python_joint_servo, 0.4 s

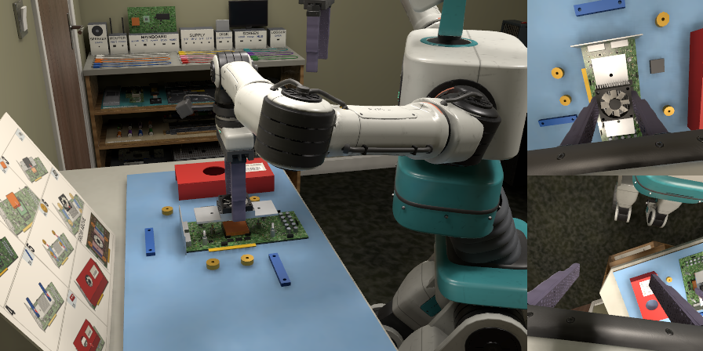R joints 145 38 -106 106 -44 98 -115, 339 -155 1126, 0 0 -100, 0 100 0, 128. L joints 106 49 -98 111 -79 90 89, 422 209 921, 0 0 -100, 46 -89 0, 55. Torso joints 296. Base. Camera 137 1061 1393, 24 -88 -41, -97 -26 0
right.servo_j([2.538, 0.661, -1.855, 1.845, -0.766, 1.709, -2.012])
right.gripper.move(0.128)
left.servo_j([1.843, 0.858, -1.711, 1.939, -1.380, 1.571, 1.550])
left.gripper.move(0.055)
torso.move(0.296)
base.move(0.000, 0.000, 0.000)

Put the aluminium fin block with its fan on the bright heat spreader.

right.servo_j([2.538, 0.662, -1.855, 1.845, -0.766, 1.709, -2.012])
left.servo_j([1.799, 0.863, -1.732, 1.955, -1.427, 1.530, 1.558])
left.gripper.move(0.043)
